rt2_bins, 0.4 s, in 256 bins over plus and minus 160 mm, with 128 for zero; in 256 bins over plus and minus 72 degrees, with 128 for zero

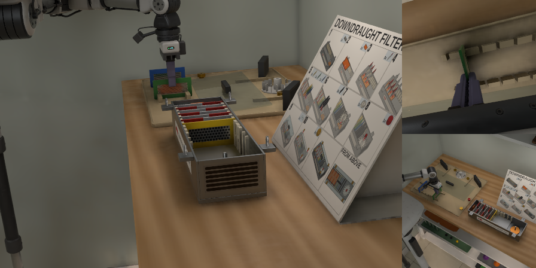R 632 152 852, 1 1 -100, 0 100 1, 3. Base. Camera 483 -1541 1232, 12 94 -30, 99 -15 -6

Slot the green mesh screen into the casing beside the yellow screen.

0 128 127 155 128 128 128 255 128 128 128
